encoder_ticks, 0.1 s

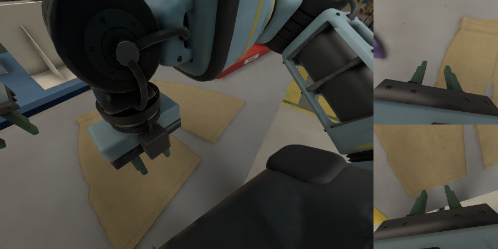R joints 146 23 -86 121 -67 91 -94, 361 -49 136, -1 -1 -100, 21 -98 1, 44. L joints 141 38 -86 102 93 -97 74, 549 183 155, 21 5 -98, 18 -98 -1, 44. Torso joints 279. Base. Head -31 48. Camera 220 -40 378, 57 -34 -74, -51 -86 0
3712,2311,1066,3425,1289,3078,981,44,3653,2483,1065,3206,3105,939,2888,44,279,0,0,2048,1699,2595

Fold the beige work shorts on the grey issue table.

3704,2264,1052,3418,1281,3055,991,44,3641,2439,1035,3142,3044,983,2886,44,280,0,0,2048,1699,2595
